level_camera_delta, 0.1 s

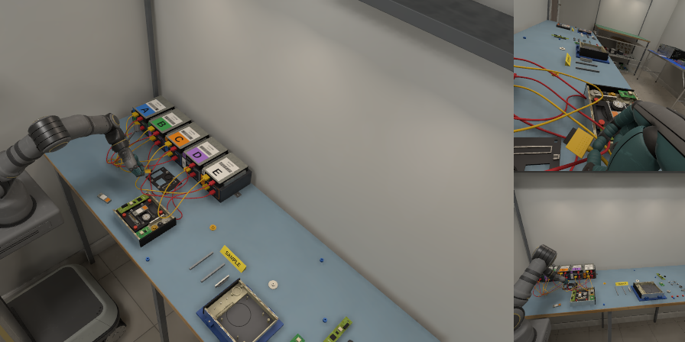R -309 1123 1038, 47 88 11, 24 0 -97, 0, tips 15 30 91, 16 42 92, 5 37 55. Base. Camera 1203, 7 72 70, 99 -10 0

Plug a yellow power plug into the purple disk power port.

R536492512501480498500t500504498i501494496m500500500 B500500500
